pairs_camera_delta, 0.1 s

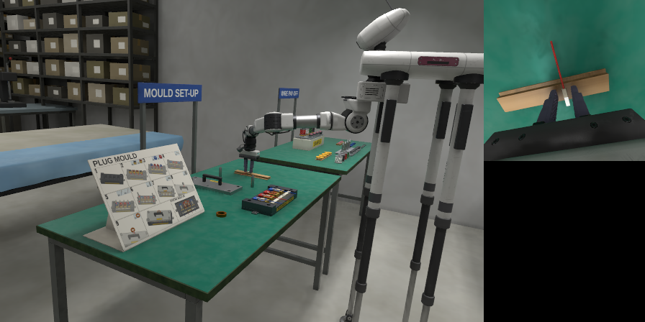R 38 54 2010, -6 97 23, -86 -16 49, 26. Base. Camera 523, 6 -97 -22

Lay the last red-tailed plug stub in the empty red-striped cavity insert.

position x=+0 y=+0 z=+0 rotation rx=-0.2 ry=+0.0 rz=-0.1 grip=-25 | base forward=+0 left=+0 turn_left=+0.0
